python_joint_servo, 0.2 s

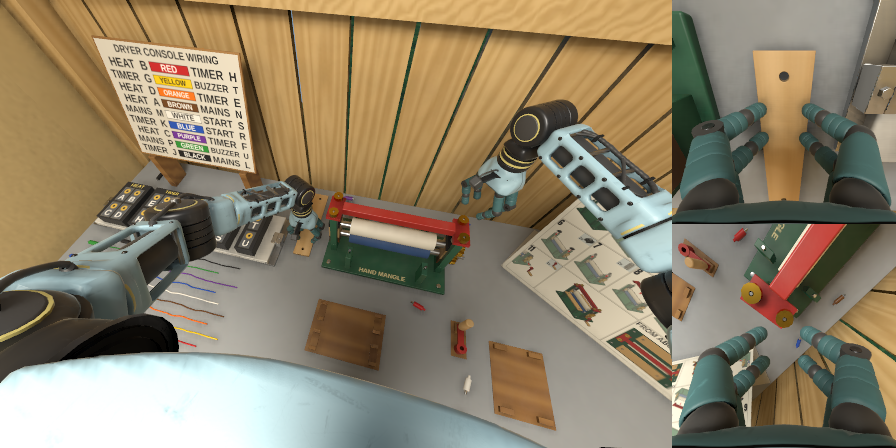R joints 68 36 -66 74 70 -95 -6, 562 -229 1068, 0 0 -100, 77 64 0, 33, tips 19 -25 131, 19 25 131, -19 24 131, -19 -24 131. L joints 50 24 -79 50 65 -63 -61, 521 217 819, 0 -1 -100, 0 100 -1, 35, tips 19 26 129, 19 -26 130, -19 -25 130, -19 26 130. Torso joints 861. Base. Camera 118 16 1549, 53 13 -84, 24 -97 0
right.servo_j([1.190, 0.622, -1.158, 1.287, 1.225, -1.653, -0.102])
right.gripper.move(0.033)
right.move_thumb(0.019, -0.025, 0.131)
right.move_index(0.019, 0.025, 0.131)
right.move_middle(-0.019, 0.024, 0.131)
right.move_ring(-0.019, -0.024, 0.131)
left.servo_j([0.881, 0.419, -1.378, 0.870, 1.140, -1.092, -1.073])
left.gripper.move(0.035)
left.move_thumb(0.019, 0.026, 0.129)
left.move_index(0.019, -0.026, 0.130)
left.move_middle(-0.019, -0.025, 0.130)
left.move_ring(-0.019, 0.026, 0.130)
torso.move(0.861)
base.move(0.000, 0.000, 0.000)

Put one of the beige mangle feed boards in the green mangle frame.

right.servo_j([1.191, 0.625, -1.156, 1.294, 1.226, -1.656, -0.099])
right.move_index(0.019, 0.025, 0.132)
right.move_ring(-0.019, -0.025, 0.131)
left.servo_j([0.921, 0.492, -1.417, 1.004, 1.161, -1.131, -1.016])
left.gripper.move(0.020)
left.move_thumb(0.019, 0.000, 0.119)
left.move_index(0.019, 0.016, 0.107)
left.move_middle(-0.019, 0.015, 0.107)
left.move_ring(-0.019, -0.015, 0.108)
torso.move(0.860)
